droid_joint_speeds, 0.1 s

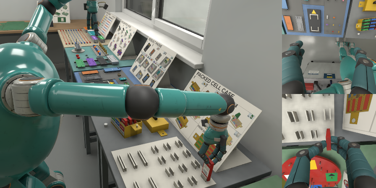R joints 107 64 -102 54 113 -75 9, 621 -410 96, 1 0 -100, 100 -1 1, 6, tips 0 -13 145, 12 10 146, -12 10 146. L joints 140 98 -83 104 -58 115 -48, 371 356 404, 0 -1 -100, 0 -100 1, 126, tips 0 75 145, 12 -74 147, -12 -74 147. Torso joints 433. Base. Camera 114 -907 696, 35 81 -46, 92 -38 5

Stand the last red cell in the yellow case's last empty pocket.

[0.06, -0.01, 0.03, -0.07, 0.01, -0.15, -0.03, 1.00, 0.000, 0.000, 0.000, 0.000, 0.000, 0.000, 0.000, 0.000, 0.000, 0.00, 0.00, 0.00, 0.00, 0.00, 0.00, 0.00, 0.00, 0.000, 0.000, 0.000, 0.000, 0.000, 0.000, 0.000, 0.000, 0.000, 0.000, 0.000, 0.000, 0.00]
